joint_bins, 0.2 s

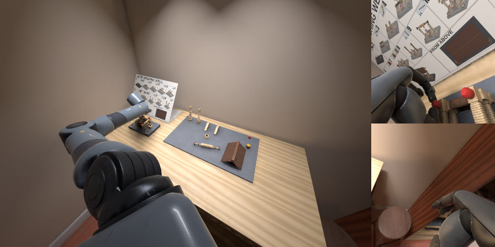R joints 38 75 -10 126 69 -93 48, 540 -275 1139, 0 0 -100, 100 0 0, 96, tips 17 -13 122, 29 106 123, 6 107 125, -18 107 121. L joints -45 66 32 77 44 -47 28, 183 874 876, -27 22 -94, -58 -81 -3, 0, tips 18 -33 108, 25 -56 108, 6 -45 63, -14 -43 56. Torso joints 633. Base. Head 60 39. Camera 93 74 1399, 39 67 -63, 87 -50 0

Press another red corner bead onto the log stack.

129 128 127 128 128 128 128 255 128 128 128 128 128 128 128 128 128 128 128 128 130 128 125 126 127 129 128 0 128 128 128 128 128 128 128 128 128 128 128 128 128 128 128 128 128 128
